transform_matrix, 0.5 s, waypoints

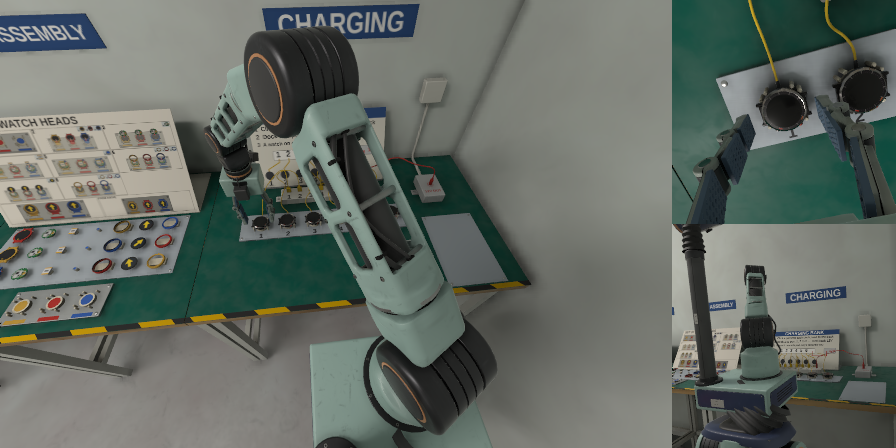R 499 314 58, 1 0 -100, 0 -100 0, 68. Base. Camera -5 127 651, 60 -7 -80, -11 -99 0
matrix: 1.000 0.002 0.008 0.499 0.002 -1.000 0.001 0.314 0.008 -0.001 -1.000 0.058; gripper: 0.068
base: 0.000 0.000 0.000

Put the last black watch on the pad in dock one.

matrix: 1.000 0.002 0.007 0.419 0.002 -1.000 0.000 0.314 0.007 0.000 -1.000 0.132; gripper: 0.090
